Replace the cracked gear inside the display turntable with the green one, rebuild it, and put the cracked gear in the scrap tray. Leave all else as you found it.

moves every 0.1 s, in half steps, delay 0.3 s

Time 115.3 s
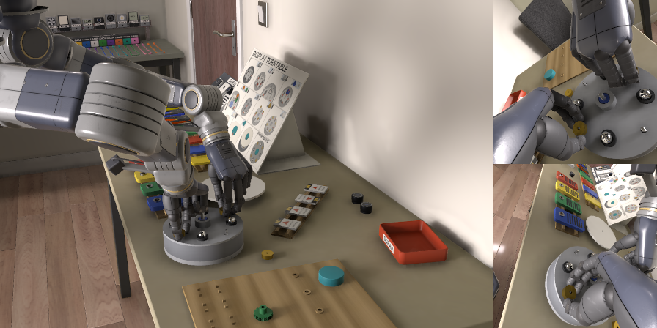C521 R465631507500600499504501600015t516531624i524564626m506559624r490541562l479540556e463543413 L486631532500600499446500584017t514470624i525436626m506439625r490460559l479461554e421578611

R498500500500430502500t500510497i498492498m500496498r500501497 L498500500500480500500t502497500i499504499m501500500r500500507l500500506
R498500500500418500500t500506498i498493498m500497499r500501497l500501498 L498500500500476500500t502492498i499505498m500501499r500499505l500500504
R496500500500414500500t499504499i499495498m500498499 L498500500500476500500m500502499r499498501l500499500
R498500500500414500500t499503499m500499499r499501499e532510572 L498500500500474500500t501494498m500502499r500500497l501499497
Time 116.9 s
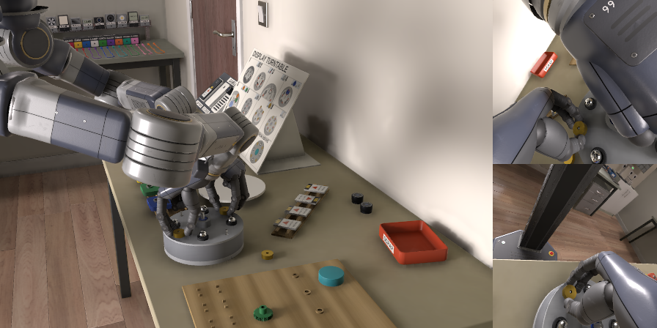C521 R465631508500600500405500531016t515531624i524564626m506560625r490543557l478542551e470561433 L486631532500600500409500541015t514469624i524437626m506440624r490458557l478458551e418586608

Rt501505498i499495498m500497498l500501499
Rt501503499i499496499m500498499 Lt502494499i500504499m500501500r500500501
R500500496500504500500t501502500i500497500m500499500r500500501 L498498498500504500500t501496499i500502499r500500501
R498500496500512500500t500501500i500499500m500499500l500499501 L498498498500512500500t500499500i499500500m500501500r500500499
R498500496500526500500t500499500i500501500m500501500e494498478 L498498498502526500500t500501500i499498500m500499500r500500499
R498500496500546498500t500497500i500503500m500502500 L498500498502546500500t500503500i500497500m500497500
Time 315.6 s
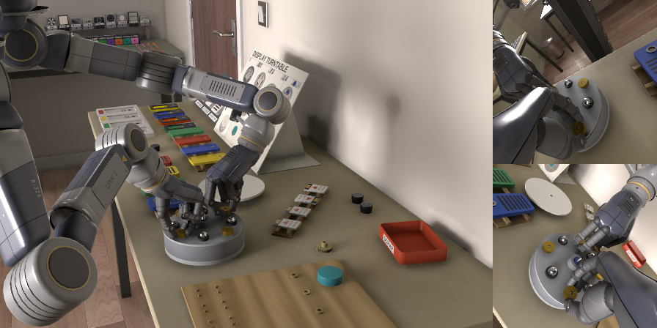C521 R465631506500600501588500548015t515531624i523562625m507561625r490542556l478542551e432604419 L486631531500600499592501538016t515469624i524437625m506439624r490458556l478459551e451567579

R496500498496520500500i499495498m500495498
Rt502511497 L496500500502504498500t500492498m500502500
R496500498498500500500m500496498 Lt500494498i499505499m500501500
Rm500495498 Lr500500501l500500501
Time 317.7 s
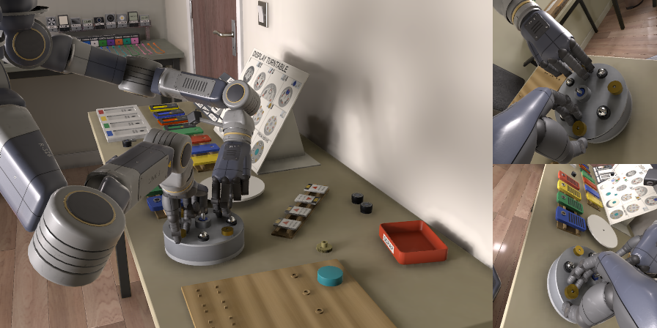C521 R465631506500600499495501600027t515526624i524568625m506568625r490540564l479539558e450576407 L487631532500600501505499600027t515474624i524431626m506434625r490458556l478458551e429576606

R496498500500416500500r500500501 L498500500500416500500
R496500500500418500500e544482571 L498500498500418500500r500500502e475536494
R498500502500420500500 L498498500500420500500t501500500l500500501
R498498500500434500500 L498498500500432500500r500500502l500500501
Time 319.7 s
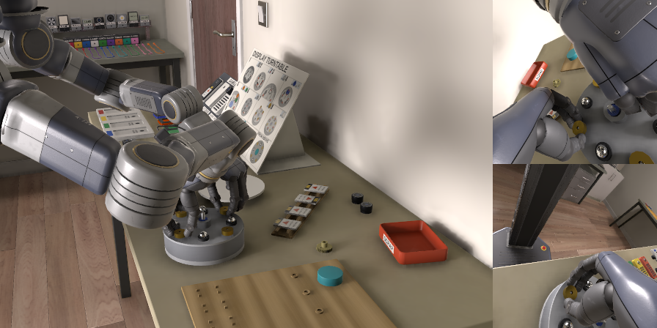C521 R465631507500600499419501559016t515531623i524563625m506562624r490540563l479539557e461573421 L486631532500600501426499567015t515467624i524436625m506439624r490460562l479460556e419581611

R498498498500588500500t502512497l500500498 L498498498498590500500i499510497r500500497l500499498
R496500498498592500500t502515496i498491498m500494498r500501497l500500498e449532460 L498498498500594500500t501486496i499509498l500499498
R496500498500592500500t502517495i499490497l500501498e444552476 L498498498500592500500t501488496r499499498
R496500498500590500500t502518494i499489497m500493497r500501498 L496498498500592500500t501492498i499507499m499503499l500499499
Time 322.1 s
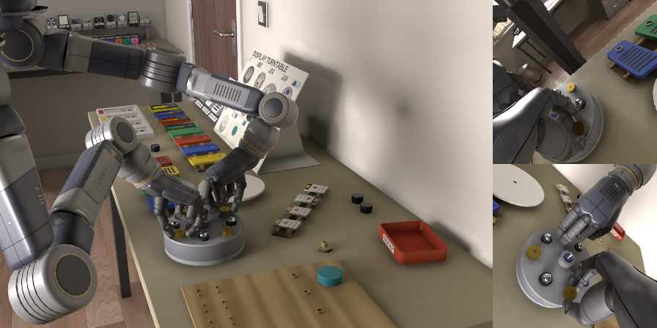C521 R465631506500600499588500548022t516528624i524567626m506564625r490543556l478542551e432604420 L486631531500600501592499538022t515472624i524434625m506436625r490457556l478459551e451567578

R498500500502408502500l500499502 L498498502500410500500e442526575
R500500500502410500500 L498498502498410498500
R500498502502412500500r500500502e554434504 L496500502500410498500m500499500r500501501l500501501e435524563
R500498504500412502500l501500501 L496500500500412500500r500503503l501502503
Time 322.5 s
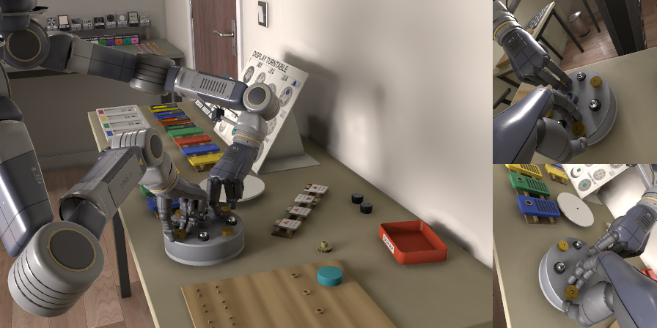C521 R465631506500600499537501593025t516527624i524569626m506567625r490542557l478541552e441586406 L487631532500600501547500588026t515474624i524432625m506434625r490457556l478459551e440573596

R500498504500412502500 L498500500498412500500m500499500l501502503e443510545
R500498502502410500500t500499500r500500502l501499502 L498500500498412500500r500502503
R498498502502412500500m500501500r500500503l501498503 L496500500500414500500r500500502l500500502e453526520
R496498502502416500500r499500503l500498503 L496498498500416500500
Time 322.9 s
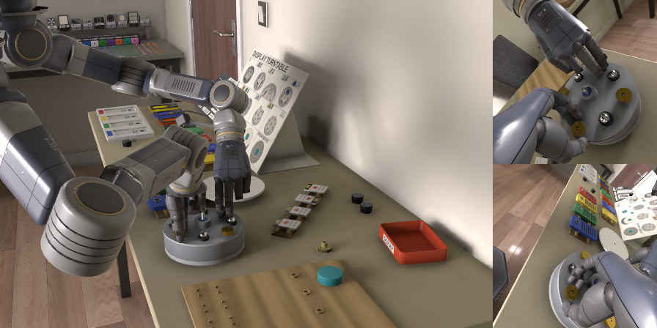C521 R465631506500600499472501596026t516527624i524569626m506567625r490542559l478541553e453575409 L486631532500600500482500598026t515474624i524432625m506433625r490460559l479461553e426577608

R496498502500418500500i500499500r499500503l500498503 L498498500500418500500r500499501e473540492
R498500500500420500500l500500502 L498500500500420500500r500499501l500500501
R498500500500432500500r500500502 L500500500500428498500m500499500r500500503l500500502
R498498500500462500500r500500502l501500501e517488539 L500498500500458498500r500500503
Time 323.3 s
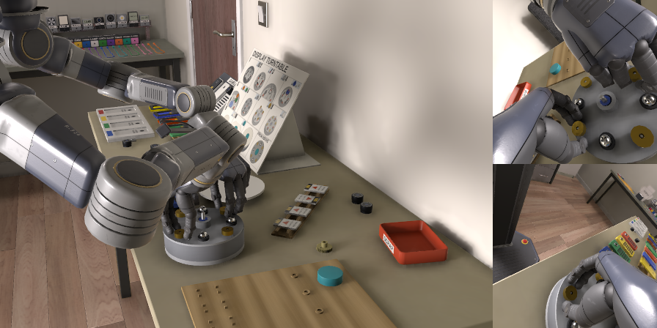C521 R465631507500600500420500560027t515526624i524569626m506568625r490541562l479539556e462573423 L486631532500600500427500569027t515474624i524432625m506433625r490460561l478461555e418583610

R498498498500488500500l500500502
Lr500500502l501500502
Rr500499501 Lr500500502
R498500500t500504501i500494500m500496501 Lt500495500i500505500m500504500r500500502l501500502
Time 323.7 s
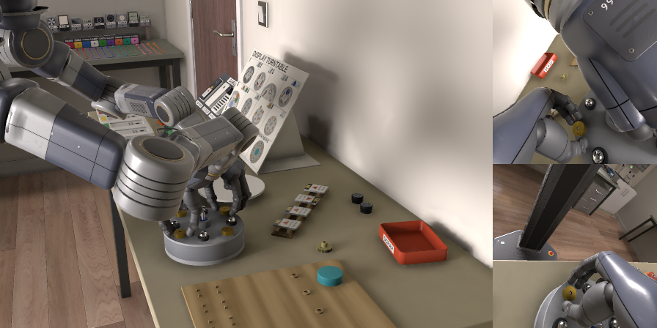C521 R465630507500600500405500531026t515526624i524568626m506568625r490541565l479538558e466571431 L486631532501600499409501541027t515474624i524432625m506432625r490460564l478461557e416589607

hold
R498500500500502498500t500504500m500496500 L498500500502502502500i500505500m500504500
R498500498t500503499i500498499 Lt500499500i499501500m500499500
R498500498500504500500t500509497i499496498m500497498r500500498l501501498 L498500500500504500500t500493498i499503499m500502499r500500499l500500499
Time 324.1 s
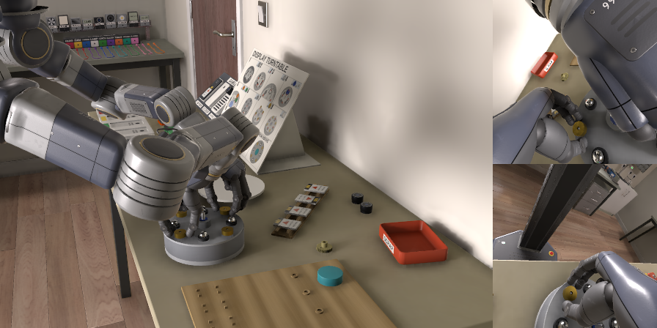C521 R465631507500600500405500531021t515528625i524564626m506565626r490541566l478539559e466571431 L486631532500600500409501541021t515471624i524435625m506435625r490460566l479461559e416589607

R498500498500512500500t500508498m500498499r500500497 L498500500500512500500t501488496i499506498m500504498r500500497l500500497
R498498500500526500500m500498499l501501497 L500498500500526500500t501491498i499505499m500503499
R498498500500552500500t501510498i499495499m500497499r500500497e478510454 L500500498500552500500i499506498m500503499r500500497
R498498498500574500500t502513496i499493498m500495498r500500497l501500498 L498500498500574500500t501489497i499507498m500504499r500500497l501499498
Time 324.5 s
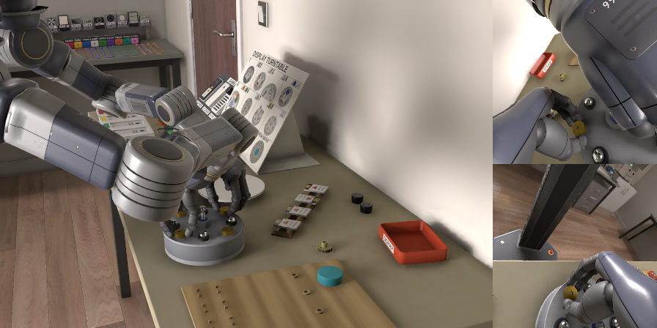C521 R465631507500600500407500536017t515530624i523563625m506563625r490541564l479539558e466572430 L486631532500600500411499545018t515469624i524436625m506437624r490460565l479461558e416588607

R498498498502582500500t502514496l500500498e458514429 L498500500500582500500t501485496i499508498m500505499l501499498
R498498498502584500500t502512496r500500497l500500498 L500500498500582500500t501484494i499509497m500506498r500500497l501499498
R498498498500584500500l500500498 L500498498498584500500t501483494i499510497r500500497l500500498
R498500498500588500500r500501497l500501498 L498500498498588500500t501482494i499512497m500507498l500500498
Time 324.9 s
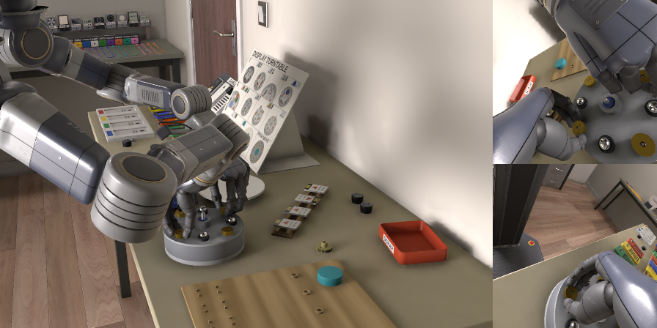C521 R465631507500600500435500576016t515531624i523562625m506563624r490540561l479540555e459574417 L486631532500600501443499582017t515468624i524436625m506438624r490460561l479460555e420579611

R496500498500592500500t503513496i499492498m500495498l500501498e447532460 L498498498500592500500r500499497l500500498
R496498498500592500500t503515495i499491497m500494497r500501498l500501498e444550476 L496498496500592500500l500499498
R496500498500590500500t503516495r500501498l500501498 L496500496500592500500t501491497i498507498m500504498
R496500498498594500500t503517495i498490497m500493497 L496500498500594500500t501492498i498505499m500502499r499499499
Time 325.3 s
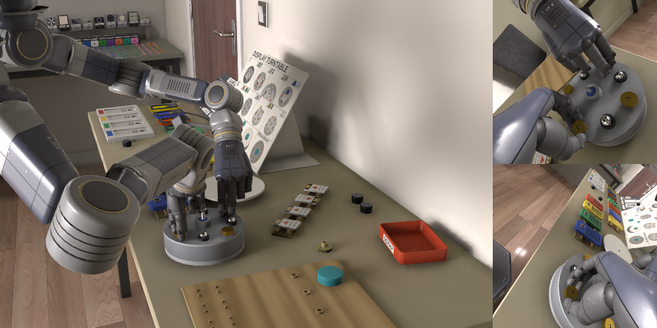C521 R465631506500600500495500600016t515532624i524562625m506563624r490541558l478541553e448579406 L487631532500600500504500600015t515467624i525436626m506438625r490460558l479460553e430576604

R496498498498600500500r500501499 L496500500500598498500t501493498l500499499e570466418
R498498500500604500500 L496500500500602498500m500501500r499499499
R498498500500604500500t504515495r500501500 L496500500502602500500i500505498r500498499
R498498498498596500500t504514495i498491497m500494498 L496500500502594500500e539470415
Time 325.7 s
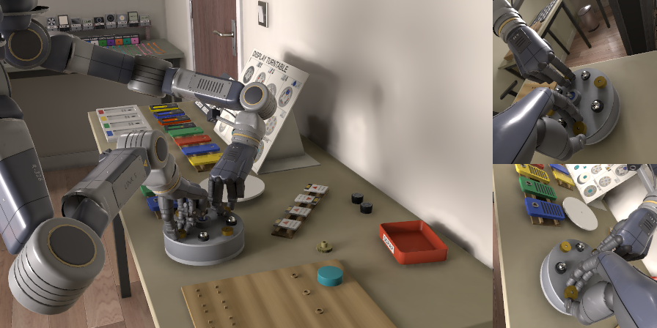C521 R465631506500600500561500579015t514532624i524562625m506563624r490542556l478542551e436594409 L487631531500600499569500573017t515469624i523437626m506438624r490458557l478459551e445571589

R496498498496584500500t503513496m500495498 L496500500500582500500m500501499r500499500
R496500498496554500500t502512497i499492498m500496499 L496498502500554500500t498490497i499506498m500501499
R496500498498522498500t502510497i499493498m500497499
Rt502508498i499494498 Lt498488497i499507498m500502499
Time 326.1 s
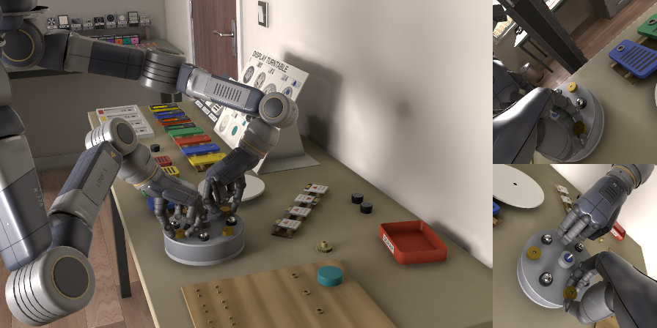C521 R465631506499600501598500520016t516531624i524562625m506562624r490543556l478542551e428610429 L486631531500600500599500511016t517469624i524437625m506439625r490457556l478458551e453565572

R496498498498500500500t501507498i499495498m500498499 Lt499485496i499509498m500504499
Rt501506498 Lt500483495i499510497m500505498
Lt500484495i499509497
Rt500507498i498493498 Lt499487496i499508498m500504499
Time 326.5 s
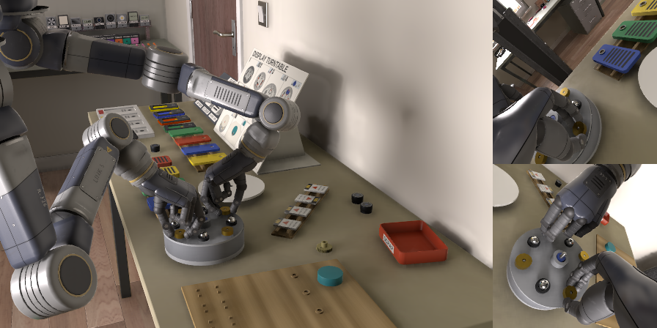C521 R464631506500600501600500510016t516531624i524563625m506562625r490543556l478542551e428611432 L486631531500600500600500502016t516469624i523437625m506439624r490457556l478458551e454564570

Rm500497499 Lt499489497i499506498m500503499
R498498500500494500500t500503499i499497499m500499499 L498498500500496500500t500496499i500502500m500501500
R498498500500484500500t500499500i501500500m500501500 L498498498500486500500t500501500i500499500m500499500
R498498498500466500500t500498500i501502500m500502500 L498500498500466498500t500502500i500498500m500498500
R500498500500448500500t500497500i500503500m500503500 L498500500500448498500t500503500i500497500m500497500
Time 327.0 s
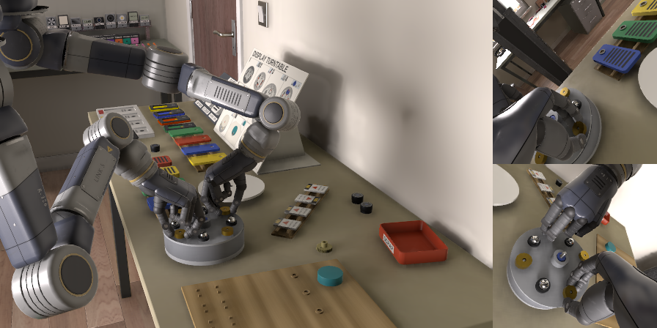C521 R464631506500600500599500510017t516531624i524563625m506563625r490543556l478542551e428611432 L486631531500600500600500503016t515469624i523437625m506439625r490457556l478458551e454564570

R500498500500434500500t500497500i500503500m500503500e524456428 L498500500500440500500t500503500i500496500m500496500e484512547
R498500500500424500500 L498500500500440500500m500497500
R498500500500420500500i500502500r500499502l500499501 L498498502500442500500
R500500500500422500500t499499500m500501500r500498504l501497503 L498498502498442500500i500498500
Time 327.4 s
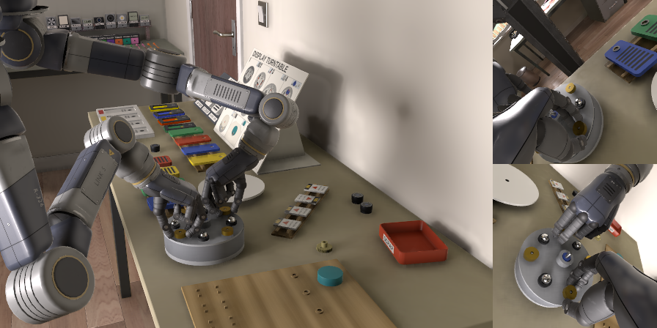C521 R465631506500600500592500540022t516528624i524566625m506565625r490543556l478542551e431605420 L486631531500600500595500532021t515472624i524434626m506436625r490457556l478458551e451567578

R500500500500422502500i499501500r500499503l501498505 L498500500498442500500t500501500r500501501l500501501e468516551
R498498500502420502500t499499500r500499506 L498500500500442500500i500500499m500499500r500500503
R500498500502420500500 L498498502500442500500t500501500i500501500r500502505l501502505
R500498502502422500500r500499504l500500502 L498498502500442498500
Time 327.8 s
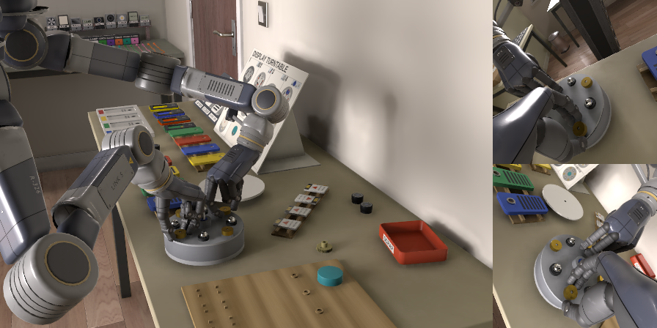C521 R465631506500600499554501584026t516527624i524568625m506567625r490541559l478539553e439590407 L487631531500600500572500570026t515473624i524431626m506434625r490457556l478458551e445571589

R500498504502422500500 L496498502500436498500r500501504l500501503e454518548
R500498504500424500500m500501501r500500502l500500502 L496498502500430500500r500501504l500500502
R498498502500448500500 L496498500498450500500r500501503l500500502
R496498500502478502500l501500502 L498498498498480500500m500499500r500501503
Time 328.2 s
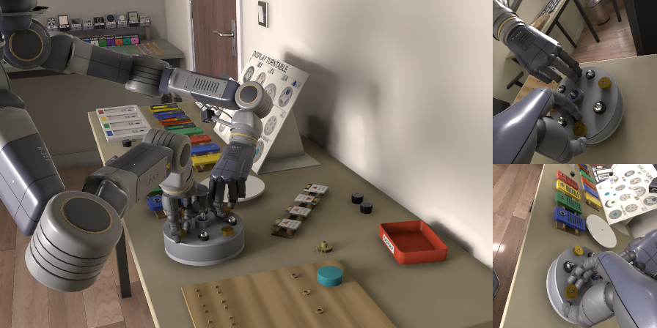C521 R465631506500600499497501600027t515526624i524568625m506567625r490540564l478539557e449577406 L487631531500600500534500594026t515474624i524432625m506433625r490459561l479460555e435575600

R496498498r500500501 L498500498r500500502l500500502
hold
Rt500501501i500497500m500497500l500500501 Lt500498500i500503500m500502500r500500501l501501502
Rt500504501i500495500m500494500 L498498502t500495500i500506500m500504500
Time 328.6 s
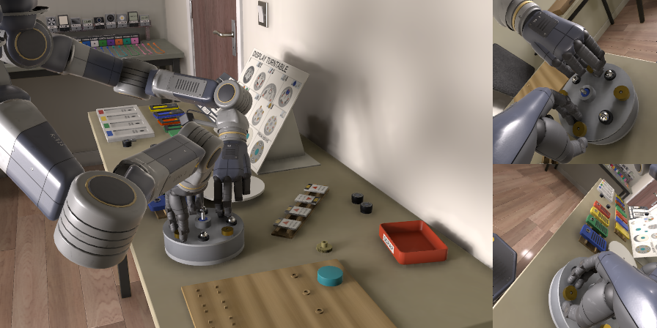C521 R465631507500600500466500594027t515526624i524568625m506568626r490541565l479539559e453576410 L486631532500600500505500600027t515474624i524432626m506432625r490460565l478460557e430577604

R498500502500502500500t500504500i500495500
Rt500506500i500495500m500494500 Lt500496500i500506500m500504500
R498500500500504498500t500504499i500498500m500498499 Lt500501500i500501499m500504500
R498500498500508498500t501512496i499495498m500495497r500500498l500500498 Li500501499m500504500
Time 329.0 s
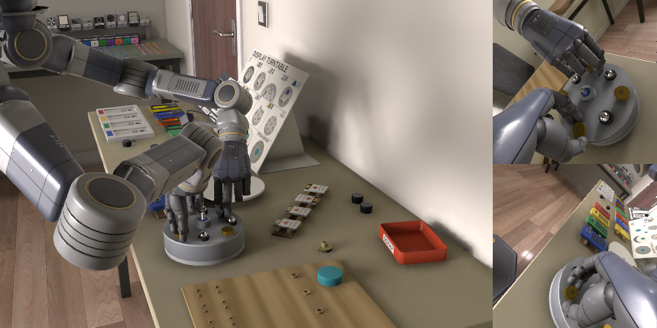C521 R465631507500600500467500594022t515528625i524565626m506565626r490540566l479539560e453576410 L486631532500600500506500600021t515471624i524436626m506434625r490460566l479461559e430577604

R498498498500514500500t501521493i499492497m499491496r500500497 L498500502t500493498i499505498m500501499r500500499
R498500500500524500500t502523492i498490496m499489495l501500497 Lt501484496i498510498m500504498r500500497l500500498
R498500500500534500500i498490496r500500497l501501497 Lt502481494i498512497m500505497
R498498500500550500500i498490497r500500497 Lt502485496i498511497r500500497l501500497
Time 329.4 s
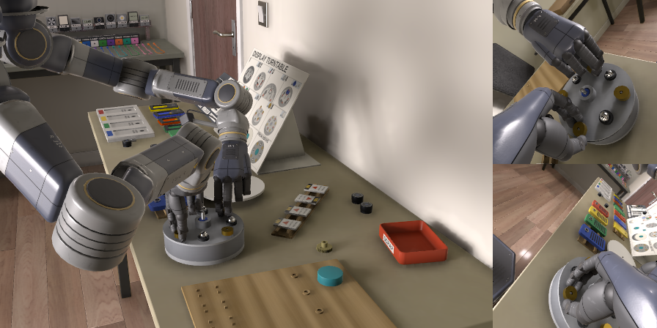C521 R465631506500600500471500596017t516531624i524563625m507563625r490540565l479539559e452576409 L486631532500600500506500600019t515471624i524436625m506438625r490460566l479461559e430577604

R498498498498568500500l501500498 Lr500500497l501499497
R498500498498576500500r500500497l500500498 L498500500502500500500r500500497
R498500500500578500500 Lr500500497l500500498
R498498500500574500500m500489495r499500497l500500498 Lt502485495i498512496m500505498r500500497l500500498
